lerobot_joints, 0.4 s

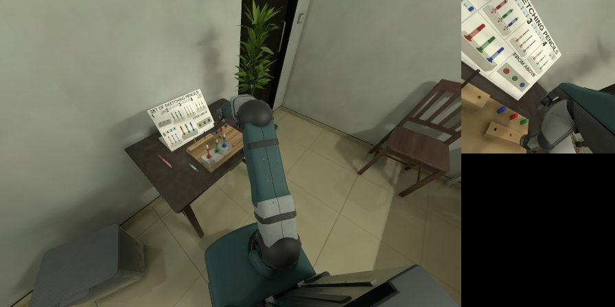R joints 6 44 81 6 -16, 786 -67 125, 21 -19 -96, 97 13 19, 38, tips 15 11 124, 15 84 125, 6 43 75. Torso joints 529. Base. Camera 14 148 728, 62 -21 -75, -32 -95 0
{"j1.pos": 5.7, "j2.pos": 44.3, "j3.pos": 80.5, "j4.pos": 6.0, "j5.pos": -16.2, "grip.pos": 40, "thumb_x.pos": 15.4, "thumb_y.pos": 10.8, "thumb_z.pos": 124.4, "index_x.pos": 15.3, "index_y.pos": 84.3, "index_z.pos": 125.2, "middle_x.pos": 6.1, "middle_y.pos": 43.3, "middle_z.pos": 74.5, "t1.pos": 528.9, "forward.pos": 0.0, "left.pos": 0.0, "turn_left.pos": 0.0}

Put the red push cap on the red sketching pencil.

{"j1.pos": 4.3, "j2.pos": 58.3, "j3.pos": 62.7, "j4.pos": 11.2, "j5.pos": -34.2, "grip.pos": 17, "thumb_x.pos": 15.3, "thumb_y.pos": 26.8, "thumb_z.pos": 124.7, "index_x.pos": 15.3, "index_y.pos": 71.3, "index_z.pos": 125.5, "middle_x.pos": 6.3, "middle_y.pos": 43.6, "middle_z.pos": 75.0, "t1.pos": 529.0, "forward.pos": 0.0, "left.pos": 0.0, "turn_left.pos": 0.0}
